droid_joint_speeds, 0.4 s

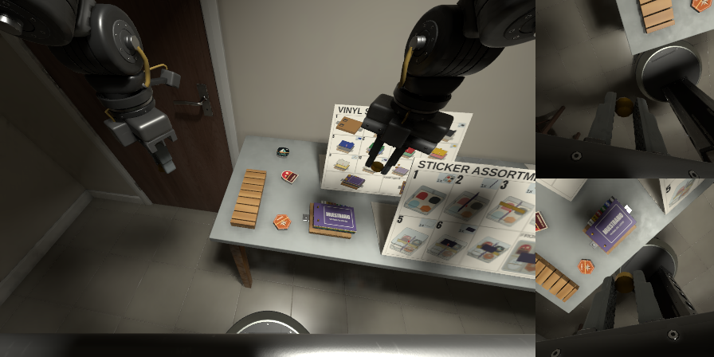R joints 138 33 -114 127 -69 34 -138, 410 -221 326, 0 0 -100, -64 -77 0, 21. L joints 138 31 -114 126 -68 34 144, 412 207 327, 0 1 -100, -64 -77 0, 21. Torso joints 775. Base. Head 0 50. Camera 128 -1 617, 64 0 -77, 0 -100 0

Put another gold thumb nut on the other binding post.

[0.00, 0.00, 0.00, -0.01, 0.00, 0.00, 0.00, 1.00, 0.00, 0.01, 0.00, 0.01, 0.00, 0.00, 0.00, 1.00, 0.000, -0.018, 0.001, -0.275, 0.00, 0.00]
